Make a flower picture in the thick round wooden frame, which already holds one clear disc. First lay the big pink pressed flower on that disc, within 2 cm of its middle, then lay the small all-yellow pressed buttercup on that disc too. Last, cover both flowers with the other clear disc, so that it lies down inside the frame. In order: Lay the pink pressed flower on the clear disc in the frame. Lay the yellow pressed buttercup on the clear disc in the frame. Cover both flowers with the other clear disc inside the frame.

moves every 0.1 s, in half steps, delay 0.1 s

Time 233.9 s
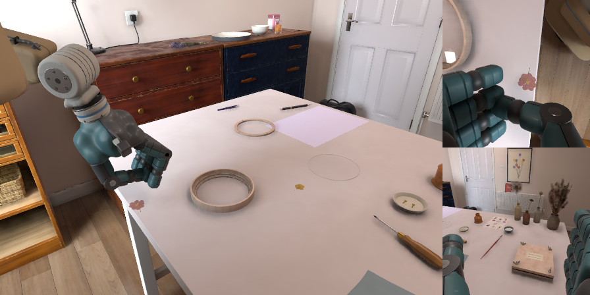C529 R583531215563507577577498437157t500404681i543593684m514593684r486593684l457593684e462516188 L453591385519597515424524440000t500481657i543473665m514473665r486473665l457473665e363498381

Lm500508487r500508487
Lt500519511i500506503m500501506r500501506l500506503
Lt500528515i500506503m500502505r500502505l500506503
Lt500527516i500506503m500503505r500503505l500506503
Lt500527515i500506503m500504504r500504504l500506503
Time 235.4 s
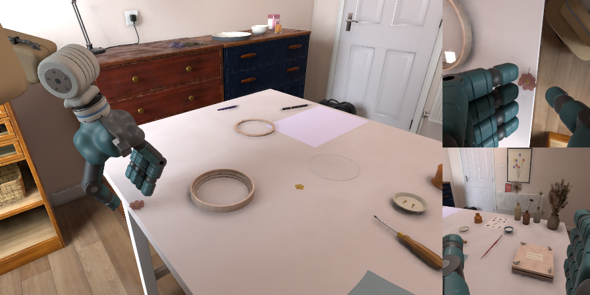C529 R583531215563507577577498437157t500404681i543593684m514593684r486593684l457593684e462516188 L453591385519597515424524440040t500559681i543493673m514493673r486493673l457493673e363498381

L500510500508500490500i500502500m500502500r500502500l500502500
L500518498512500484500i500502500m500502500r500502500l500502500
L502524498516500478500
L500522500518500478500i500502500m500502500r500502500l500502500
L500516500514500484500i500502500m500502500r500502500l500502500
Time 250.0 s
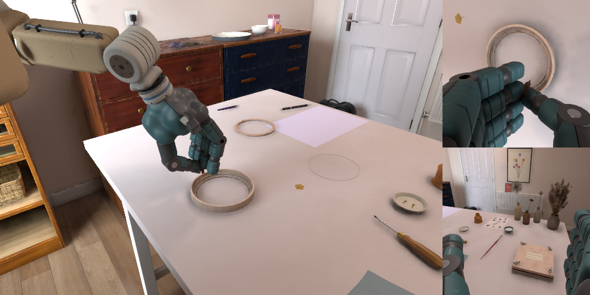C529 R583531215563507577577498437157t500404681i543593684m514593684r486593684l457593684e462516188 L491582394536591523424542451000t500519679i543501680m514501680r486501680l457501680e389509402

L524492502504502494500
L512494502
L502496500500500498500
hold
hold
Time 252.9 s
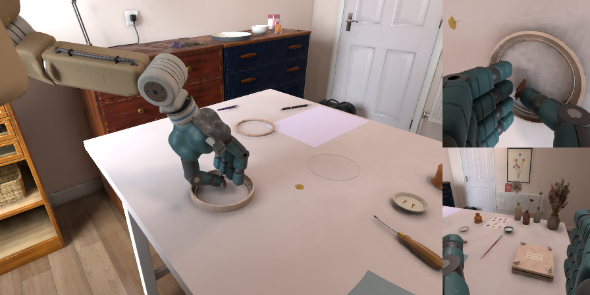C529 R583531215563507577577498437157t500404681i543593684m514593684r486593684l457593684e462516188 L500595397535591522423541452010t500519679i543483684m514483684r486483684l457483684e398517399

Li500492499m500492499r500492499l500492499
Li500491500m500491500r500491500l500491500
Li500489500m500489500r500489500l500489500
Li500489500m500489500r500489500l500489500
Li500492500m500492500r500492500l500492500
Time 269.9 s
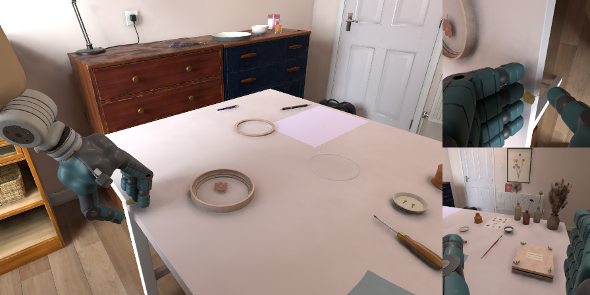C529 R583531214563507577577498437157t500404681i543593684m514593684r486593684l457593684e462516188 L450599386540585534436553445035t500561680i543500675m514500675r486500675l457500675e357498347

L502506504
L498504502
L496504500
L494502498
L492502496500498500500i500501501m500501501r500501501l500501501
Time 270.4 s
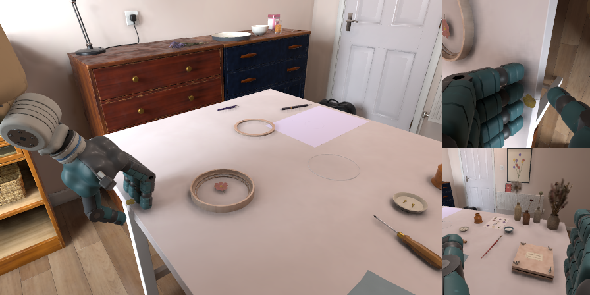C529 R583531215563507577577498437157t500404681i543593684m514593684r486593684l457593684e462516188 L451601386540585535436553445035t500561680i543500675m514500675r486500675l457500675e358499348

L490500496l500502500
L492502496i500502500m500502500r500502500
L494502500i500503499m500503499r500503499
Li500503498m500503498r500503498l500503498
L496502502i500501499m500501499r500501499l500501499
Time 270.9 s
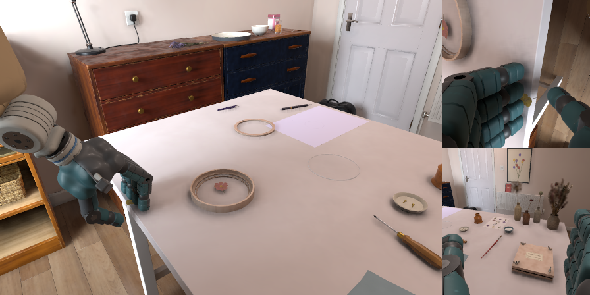C529 R583531214563507577577498437157t500404681i543593684m514593684r486593684l457593684e462516188 L450601385540584535436554445034t500561680i543500676m514501676r486500676l457500676e358498345

Li500500499m500500499r500500499l500500499
Lt500491500i500498500m500498500r500498500l500498500
Li500498500m500498500r500498500l500498500
Lt500491500
Lt500492500i500499501m500499501r500499501l500499501
Lt500493500i500500501m500500501r500500501l500500501
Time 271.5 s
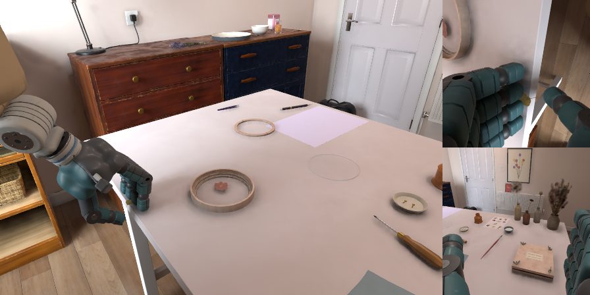C529 R583531214563507577577498437157t500404681i543593684m514593684r486593684l457593684e462516188 L449601385540585535436553445029t500554680i543500675m514500675r486500675l457500675e357498345

Lt500493500i500501501m500501501r500501501l500501501
Lt500494500i500503500m500503500r500503500l500503500
Lt500494500
Li500503499m500503499r500503499l500503499
Li500501499m500501499r500501499l500501499
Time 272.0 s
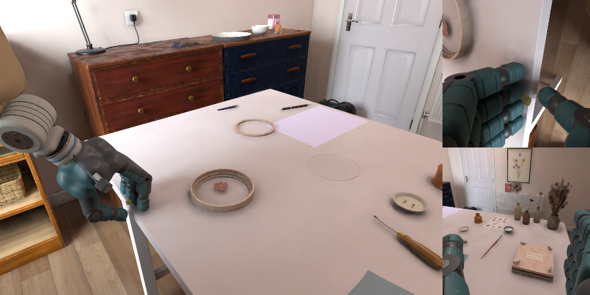C529 R583531214563507577577498437157t500404681i543593684m514593684r486593684l457593684e462516188 L449601385540585535436553445019t500546680i543501676m514501676r486501676l457501676e357498345

Li500499499m500499499r500499499l500499499
Lt500499500i500498500m500498500r500498500l500498500
Li500498500m500498500r500498500l500498500
hold
L498502502498500498500
L496502500i500501500m500501500r500501500l500501500
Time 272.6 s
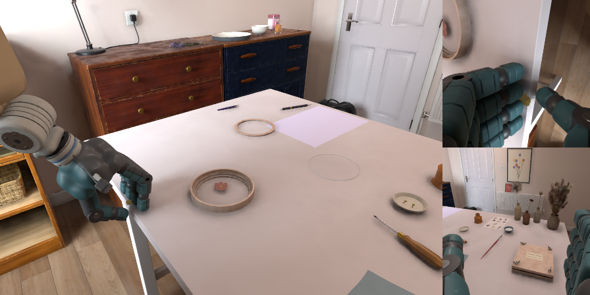C529 R583531214563507577577498437157t500404681i543593684m514593684r486593684l457593684e462516188 L449601385540585535436553445019t500544680i543499676m514499676r486499676l457499676e357498345

L496502498498500498500i500502500m500502500r500502500l500502500
L494502498i500503500m500503500r500503500l500503500
hold
Li500503499m500503499r500503499l500503499
Li500503498m500503498r500503498l500503498
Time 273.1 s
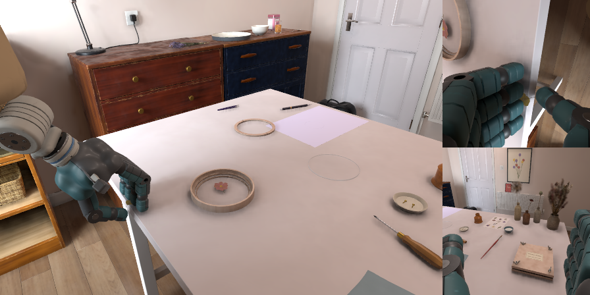C529 R583531214563507577577498437157t500404681i543593684m514593684r486593684l457593684e462516188 L449601384541584535436554445018t500544680i543500677m514500677r486500677l457500677e357498344

hold
Li500501499m500501499r500501499l500502498
Ll500501499
Li500500499m500500499r500500499l500500499
Li500499500m500499500r500499500l500499500
L494504504m500499500r500499500
Li500499501m500499501r500499501
L494502506i500500501m500500501r500500501l500500501
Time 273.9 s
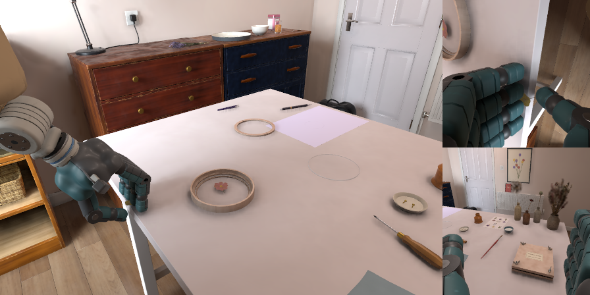C529 R583531214563507577577498437157t500404681i543593684m514593684r486593684l457593684e462516188 L449601384541584535436554445018t500544680i543500675m514500675r486500675l457500675e357497344

Li500501500m500501500r500501500l500501500
Li500502500m500502500r500502500l500502500
hold
Lt500496500
L496504502
Lt500496500i500501499m500501499r500501499l500501499
Lt500496500
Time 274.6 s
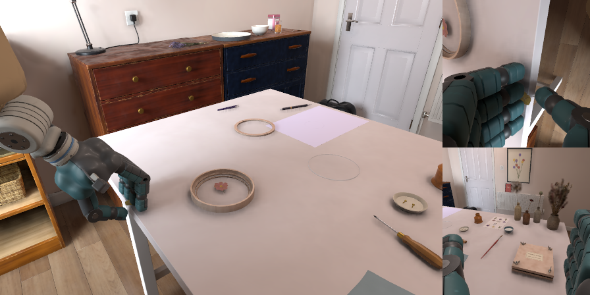C529 R583531214563507577577498437157t500404681i543593684m514593684r486593684l457593684e462516188 L449601385541584535436554445015t500541680i543501676m514501676r486501676l457501676e357497344

Lt500496500i500500499m500500499r500500499l500500499
Lt500496500
Lt500496500i500499500m500499500r500499500l500499500
Lt500496500
Lt500496500i500500501m500500501r500500501l500500501
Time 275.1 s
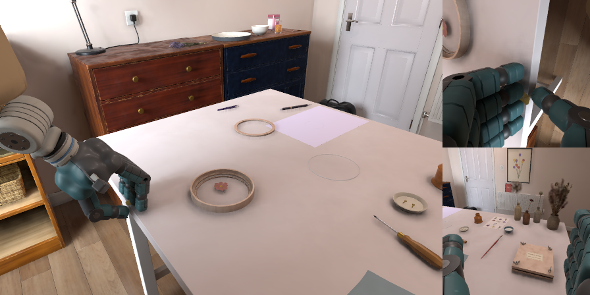C529 R583531214563507577577498437157t500404681i543593684m514593684r486593684l457593684e462516188 L449601385541584535436554445011t500537680i543500675m514500675r486500675l457500675e357497344

Li500502500m500502500r500502500l500502500
hold
hold
Lt500498500
Lt500497500
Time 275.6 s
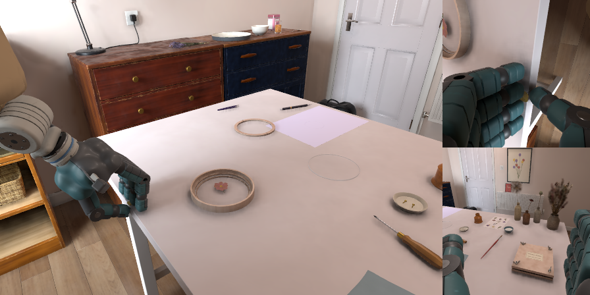C529 R583531214563507577577498437157t500404681i543593684m514593684r486593684l457593684e462516188 L449601385541584535436554445008t500534680i543500676m514500676r486500676l457500676e357497344

Lt500496500
hold
Ll500502499
Lt500496499i500502499m500502499r500502499
hold
Lt500505500i500500499m500500499r500500499l500500499
Lt500506501
Lt500507501
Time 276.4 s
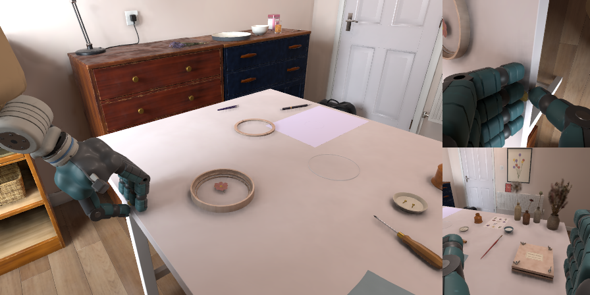C529 R583531214563507577577498437157t500404681i543593684m514593684r486593684l457593684e462516188 L448601385541584535436554445007t500533681i543500676m514500676r486500676l457500676e357497344

Lt500506501
Lt500505500i500501500m500501500r500501500l500501500
Lt500504500i500502500m500502500r500502500l500502500
Lt500504500
Lt500504499
Li500501500m500501500r500501500l500501500
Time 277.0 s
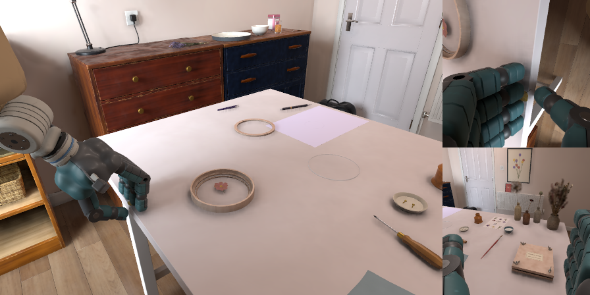C529 R583531214563507577577498437157t500404681i543593684m514593684r486593684l457593684e462516188 L449601385541584535436554445015t500542681i543501675m514501675r486501675l457501675e357497345

Lt500504499
Lt500504500
Li500500501m500500501r500500501l500500501
hold
hold
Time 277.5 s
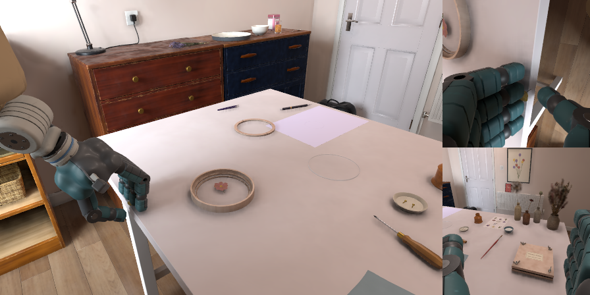C529 R583531214563507577577498437157t500404681i543593684m514593684r486593684l457593684e462516188 L448601385541584535436554445020t500546681i543501676m514501676r486501676l457501676e357497344

L502502506498494500500i500499499m500499499r500499499l500500499
L506500510498492500500i500498500m500498500r500498500l500498500
L504500514
L500500514500500498500i500499500m500499500r500499500l500499500
L494500512502500498500i500501499m500501499r500501499l500501499
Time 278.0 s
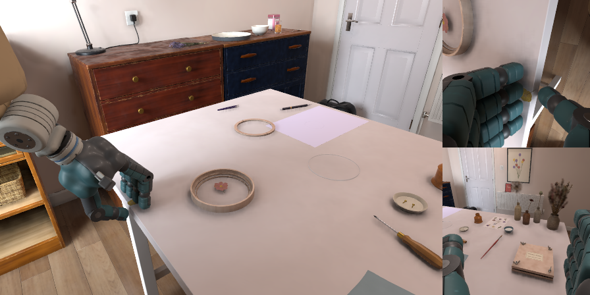C529 R583531215563507577577498437157t500404681i543593684m514593684r486593684l457593684e462516188 L449601387539585536438553442022t500547681i543499676m514499676r486499676l457499676e358499346

L490502508502500498500i500502499m500502499r500502499l500502499
L492502502i500503499m500503499r500503499l500503499
L492502498i500502500m500502500r500502500l500502500
L492502498
L490502498
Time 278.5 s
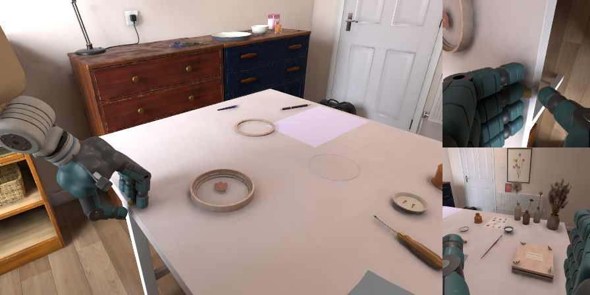C529 R583531214563507577577498437157t500404681i543593684m514593684r486593684l457593684e462516188 L448601387540584538438555444021t500547681i543500676m514500676r486500676l457500676e357498346

L492504498
L492504498i500502499m500502499r500502499l500502499
hold
Li500502498m500502498r500502498l500502498
hold
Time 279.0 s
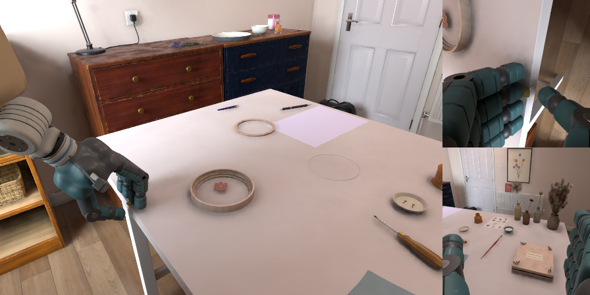C529 R583531214563507577577498437157t500404681i543593684m514593684r486593684l457593684e462516188 L447601387540583538438555444021t500547681i543500676m514500676r486500676l457500676e357497344

Li500502499m500502499r500502499l500502499
Li500501500m500501500r500501500l500501500
hold
Lt500494499i500500501m500500501r500500501l500500501
hold
Lt500494500
Lt500495500
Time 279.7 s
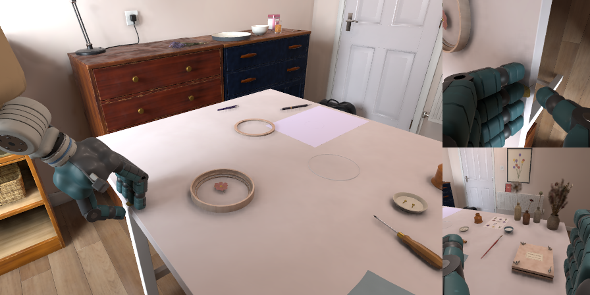C529 R583531214563507577577498437157t500404681i543593684m514593684r486593684l457593684e462516188 L447601386540584538438555444017t500543680i543500676m514500676r486500676l457500676e357497344

Lt500495500l500501499
Lt500495500i500500499m500500499r500500499
Lt500495500l500500499
Lt500496500
hold
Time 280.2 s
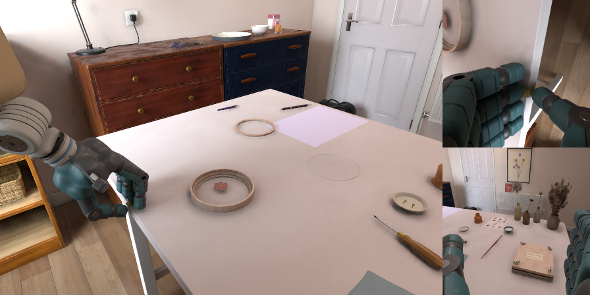C529 R583531215563507577577498437157t500404681i543593684m514593684r486593684l457593684e462516188 L447601386540584538438555444011t500537681i543500675m514500675r486500675l457500675e357497344

Lm500500501
Li500500501r500500501l500500501
Li500501500m500501500r500501500l500501500
hold
Lt500496500
hold
Lt500496500
Lt500496500
Lt500495500
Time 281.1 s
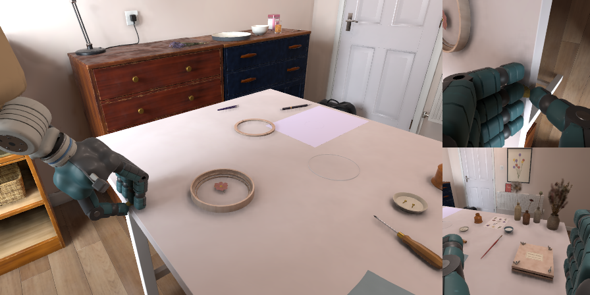C529 R583531214563507577577498437157t500404681i543593684m514593684r486593684l457593684e462516188 L447601386540584538438555444007t500533681i543500676m514500676r486500676l457500676e357497344

Lt500495499
Lt500494499
Lt500494498
hold
hold
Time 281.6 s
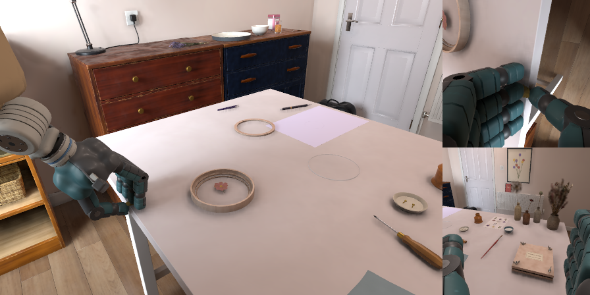C529 R583531214563507577577498437157t500404681i543593684m514593684r486593684l457593684e462516188 L447601386540584538438555444006t500532681i543500676m514500676r486500676l457500676e357497344

hold
hold
L498502504494498504500
L498500504488498508500
L500500504486500510500t500501500
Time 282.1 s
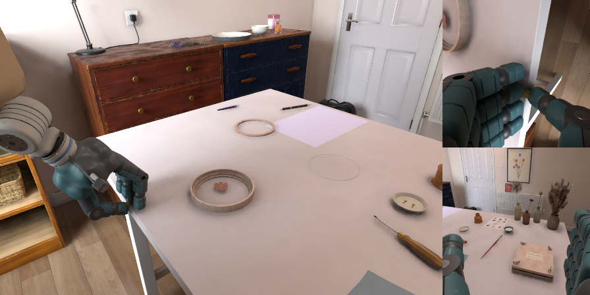C529 R583531214563507577577498437157t500404681i543593684m514593684r486593684l457593684e462516188 L447601386539585537438553443005t500530680i543500676m514500676r486500676l457500676e357497345

L500500504488500512500t500502501
L500500502488500512500
L500500502488500510500
L498500502492500506500
Lt500499500
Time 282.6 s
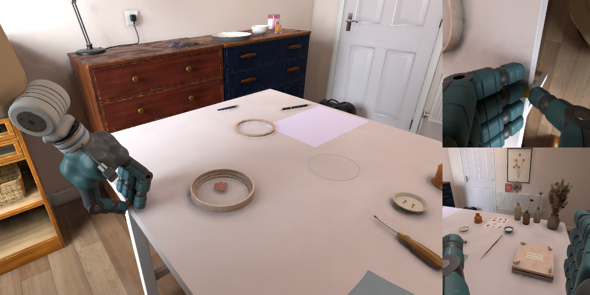C529 R583531215563507577577498437157t500404681i543593684m514593684r486593684l457593684e462516188 L447600387529591528433540438005t500532681i543500676m514500676r486500676l457500676e358498358

hold
hold
hold
L498500500
Lt500496500
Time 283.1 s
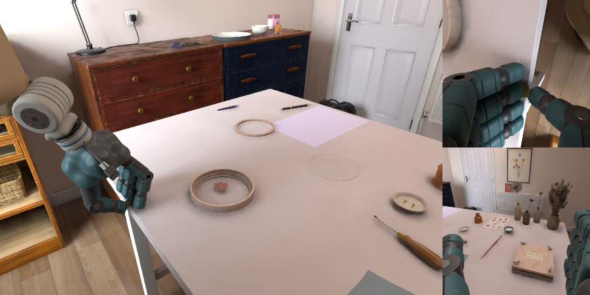C529 R583531214563507577577498437157t500404681i543593684m514593684r486593684l457593684e462516188 L447600387528592527432539438005t500531681i543500675m514500675r486500675l457500675e358498360

hold
hold
Lt500497500
Lt500495499
Lt500494499
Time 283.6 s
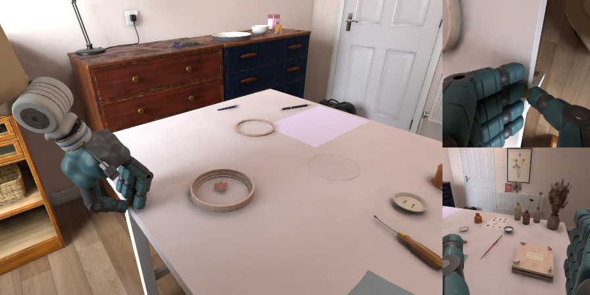C529 R583531215563507577577498437157t500404681i543593684m514593684r486593684l457593684e462516188 L447600387528592527432539438002t500529681i543500675m514500675r486500675l457500675e358498360

Lt500494498
hold
hold
hold
hold
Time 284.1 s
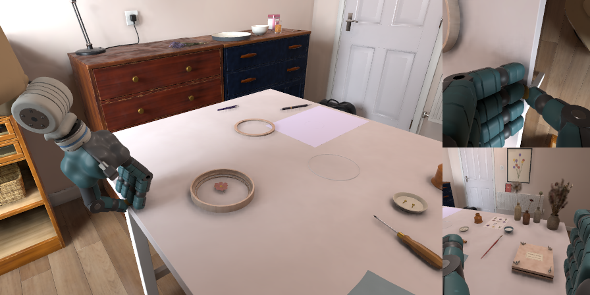C529 R583531214563507577577498437157t500404681i543593684m514593684r486593684l457593684e462516188 L447600387528592527432539438000t500526680i543500675m514500675r486500675l457500675e358498359

hold
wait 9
L502500504492500504500
L502500504488500510500
L504500506486500512500t500501501
L502498504488500510500t500502501
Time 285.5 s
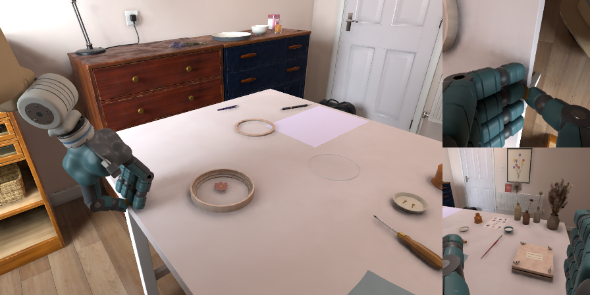C529 R582531214563507577577498437157t500404681i543593684m514593684r486593684l457593684e463516188 L447600387525594523431534436000t500526680i543501675m514501675r486501675l457501675e359499366

L502498504492500506500t500503501
hold
hold
Lt500499499
Lt500498499
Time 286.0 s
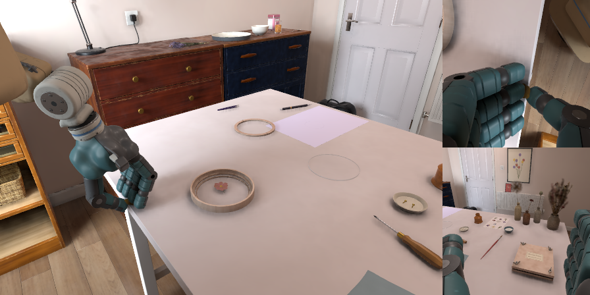C529 R583531215563507577577498437157t500404681i543593684m514593684r486593684l457593684e462516188 L448600387519596518429526434002t500529681i543501675m514501675r486501675l457501675e362499374

Lt500496498
Lt500496499
Lt500495499
hold
L498500502
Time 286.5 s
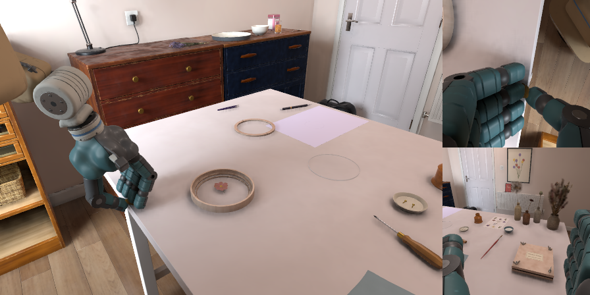C529 R583531215563507577577498437157t500404681i543593684m514593684r486593684l457593684e462516188 L447600387519596518429526434000t500527680i543501675m514501675r486501675l457501675e362499374

hold
hold
hold
hold
hold
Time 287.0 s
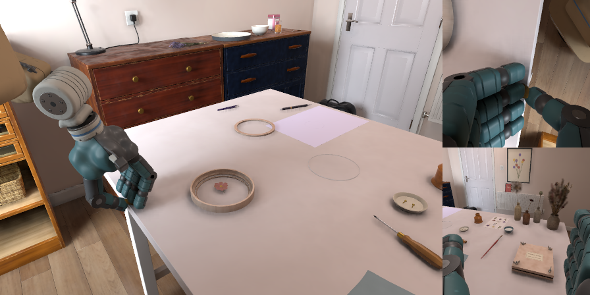C529 R583531215563507577577498437157t500404681i543593684m514593684r486593684l457593684e462516188 L447600387519596518429526434000t500526680i543501675m514501675r486501675l457501675e361499374

hold
L500500502494500506500
L500500504488500510500
L502500504486500512500t500502501
L502500504486500512500t500504501
L500500504492500508500t500505501
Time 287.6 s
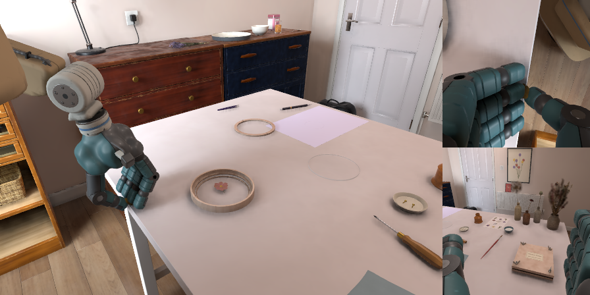C529 R583531215563507577577498437157t500404681i543593684m514593684r486593684l457593684e462516188 L448600387512599511428516433000t500526680i543501675m514501675r486501675l457501675e365499383

hold
L496500500498500500500t500501500
Lt500499500
Lt500498500
hold
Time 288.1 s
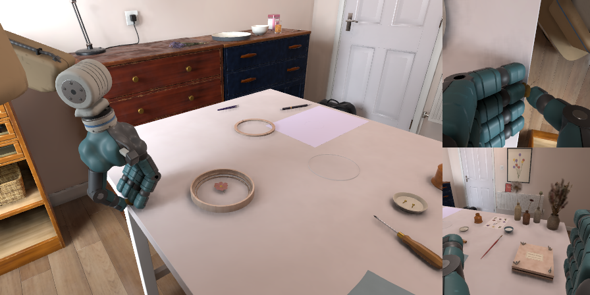C529 R583531215563507577577498437157t500404681i543593684m514593684r486593684l457593684e462516188 L448600387509599509427513433001t500529681i543501675m514501675r486501675l457501675e368498389

hold
hold
hold
hold
Lt500496500
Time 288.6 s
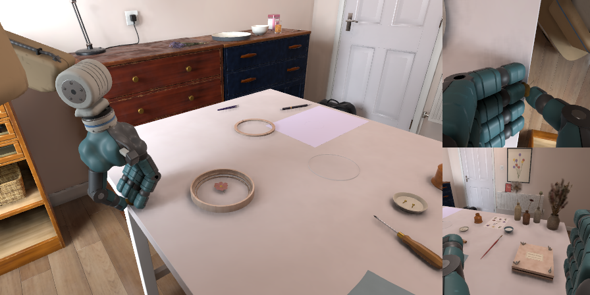C529 R583531215563507577577498437157t500404681i543593684m514593684r486593684l457593684e462516188 L448600387509599509427513433000t500527681i543501675m514501675r486501675l457501675e368498389

hold
Lt500496500
Lt500495499
L498500500t500494498
Lt500493498
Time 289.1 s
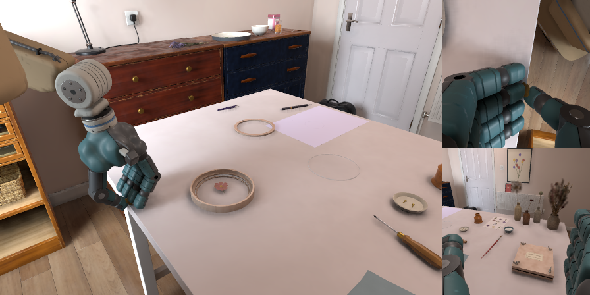C529 R583531215563507577577498437157t500404681i543593684m514593684r486593684l457593684e462516188 L448600387509599508427513433000t500525681i543501675m514501675r486501675l457501675e368498389

hold
Lt500494498
hold
hold
hold
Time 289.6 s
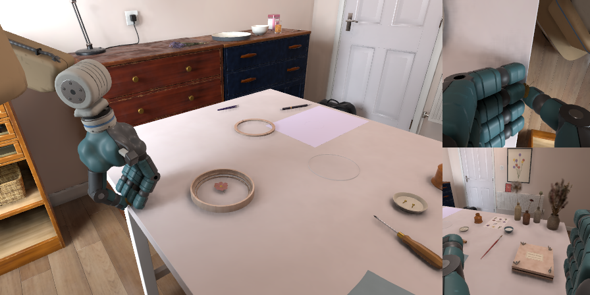C529 R583531215563507577577498437157t500404681i543593684m514593684r486593684l457593684e462516188 L447600387509599508427512433000t500523680i543501675m514501675r486501675l457501675e368498389

hold
L500498502496500502500
L502498502492500506500
L502498504492500508500t500501501
L502496504492500508500t500502501
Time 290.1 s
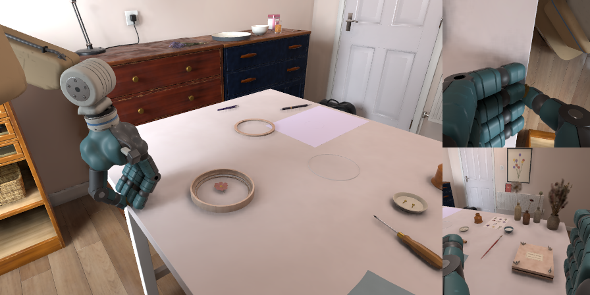C529 R583531215563507577577498437157t500404681i543593684m514593684r486593684l457593684e462516188 L447600387506600505427508432000t500522680i543501675m514501675r486501675l457501675e370498392

Lt500503501
L500498502t500502501
Lt500500501
Lt500499500
Lt500497499
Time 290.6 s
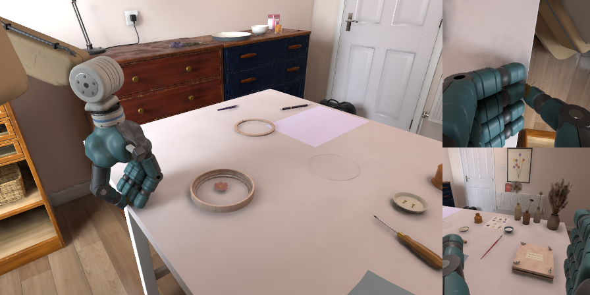C529 R583531215563507577577498437157t500404681i543593684m514593684r486593684l457593684e462516188 L448600388503600502427504432000t500524681i543501675m514501675r486501675l457501675e373497397

Lt500495499
Lt500493498
Lt500494498
hold
hold
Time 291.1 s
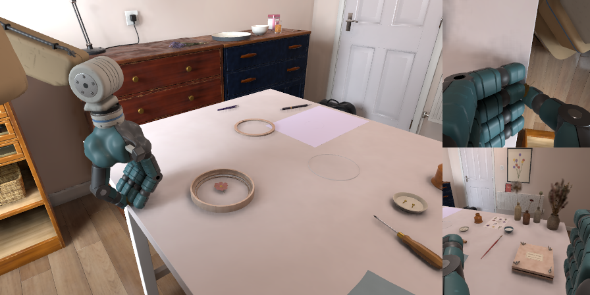C529 R583531215563507577577498437157t500404681i543593684m514593684r486593684l457593684e462516188 L448600387503600502427504432000t500522680i543501675m514501675r486501675l457501675e373497397

hold
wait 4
L500496502
hold
L502494502
hold
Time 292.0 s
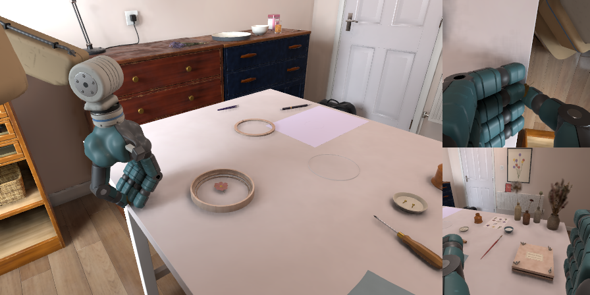C529 R583531215563507577577498437157t500404681i543593684m514593684r486593684l457593684e462516188 L448600388503600502427504432000t500521680i543501675m514501675r486501675l457501675e373497398

hold
hold
hold
L502492504
L506484508502500498500
L512478514504500494500
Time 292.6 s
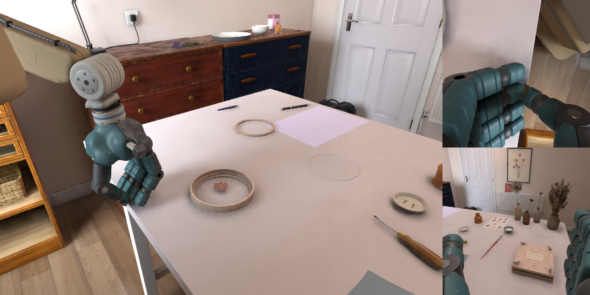C529 R583531215563507577577498437157t500404681i543593684m514593684r486593684l457593684e462516188 L449598388503600503427504432000t500520680i543501675m514501675r486501675l457501675e373496399

L518474520508500492500
L526470526512500488500
L534468525516500484500
L548470515516504484500
L566474503514506484500
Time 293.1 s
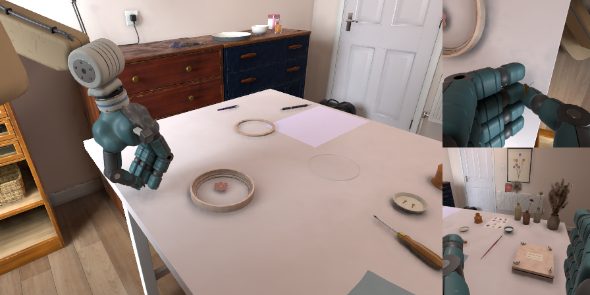C529 R583531215563507577577498437157t500404681i543593684m514593684r486593684l457593684e462516188 L456591394513598512428518434000t500520680i543501675m514501675r486501675l457501675e375492404

L578478491512508484500
L582478485512510486500
L584480482512512486500
L584480482510512486500
L580482485510510488500
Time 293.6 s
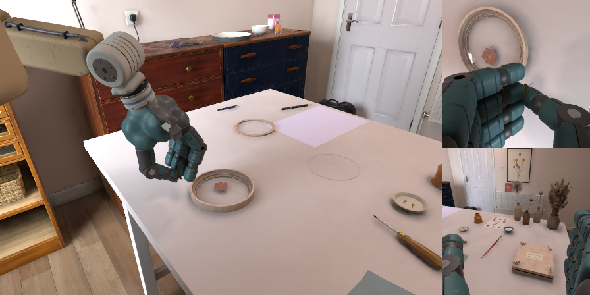C529 R583531215563507577577498437157t500404681i543593684m514593684r486593684l457593684e462516188 L479586392528594521425535443000t500520680i543501675m514501675r486501675l457501675e381505399

L576482487510510488500
L566484487508508488500
L552486489506506490500
L538490491504506492500
L526492496504504494500
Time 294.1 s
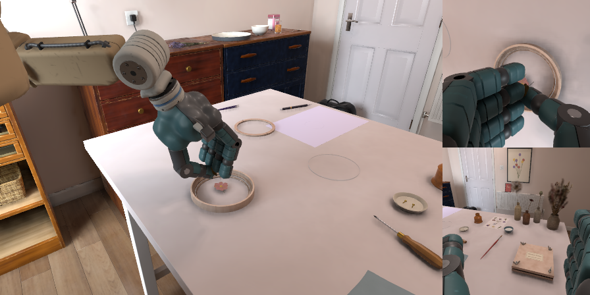C529 R583531215563507577577498437157t500404681i543593684m514593684r486593684l457593684e462516188 L498583388538589524425545452000t500520680i543501675m514501675r486501675l457501675e391518391

L512494498
hold
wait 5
L498496500
hold
hold
